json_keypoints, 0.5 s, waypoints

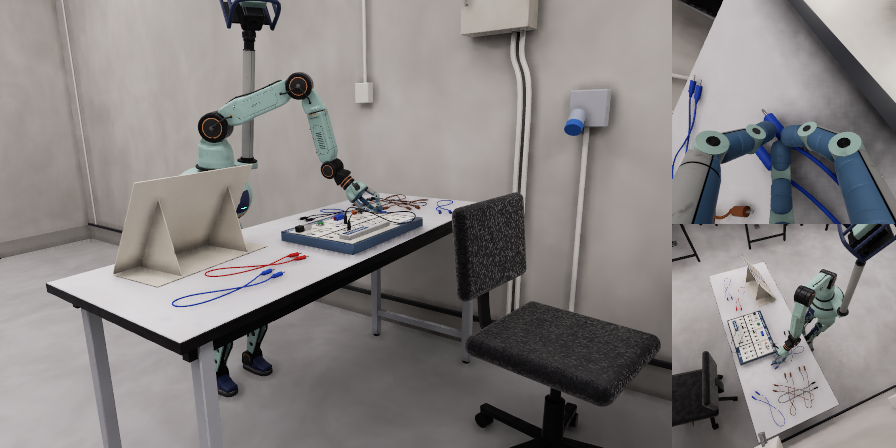R 515 340 770, 70 23 -68, -64 -21 -74, 6, tips 0 -17 147, 8 1 143, -8 1 142. Base. Camera 1603 -1239 1174, -62 75 -23, 78 63 -3
{"arm": {"points": [430.6, 312.8, 850.9, 522.9, 342.6, 779.1, 506.5, 337.3, 760.3], "thumb": [0.0, -17.0, 146.9], "index": [7.7, 1.3, 142.7], "middle": [-7.5, 0.9, 142.5]}, "base": [0.0, 0.0, 0.000]}

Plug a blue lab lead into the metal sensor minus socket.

{"arm": {"points": [429.3, 325.4, 902.6, 526.8, 333.2, 832.4, 514.0, 330.8, 817.2], "index": [-1.3, 0.1, 137.7], "middle": [2.3, 0.3, 137.6]}, "base": [0.1, 0.0, 0.000]}
